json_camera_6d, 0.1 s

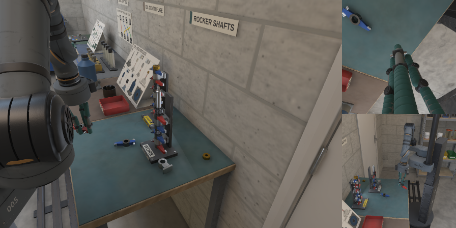R -318 55 790, -1 79 62, 13 61 -78, 24. Base. Camera 608, 3 -86 -51
{"arm": {"position": [-0.318, 0.055, 0.790], "rotation": [0.991, -0.078, 0.110, 0.135, 0.614, -0.777], "gripper": 0.024}, "base": [0.000, 0.000, 0.000]}

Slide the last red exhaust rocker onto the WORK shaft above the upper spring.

{"arm": {"position": [-0.294, 0.021, 0.778], "rotation": [0.910, -0.274, 0.311, 0.414, 0.587, -0.695], "gripper": 0.000}, "base": [0.000, 0.000, 0.000]}
